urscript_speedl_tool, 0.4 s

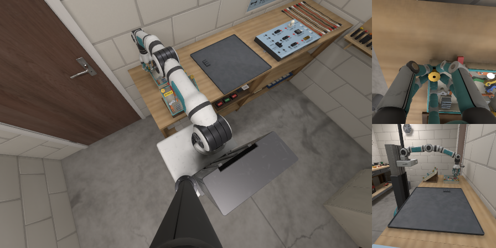R -287 767 774, 0 100 0, 94 0 -34, 23, tips 0 -19 146, 20 -6 147, 12 17 146, -12 16 146, -18 -6 147. Base. Camera 825, 0 93 36, 100 0 0

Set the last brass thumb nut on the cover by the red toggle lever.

speedl(in_tool([-0.001, -0.001, -0.005, 0.01, 0.00, -1.98]), a=5)
rq_move(199)
set_thumb([0.000, -0.018, 0.001])
set_index([0.015, -0.005, 0.001])
set_middle([0.009, 0.011, 0.001])
set_ring([-0.009, 0.013, 0.001])
set_little([-0.012, -0.005, 0.000])
set_base([0.000, 0.000, 0.000])
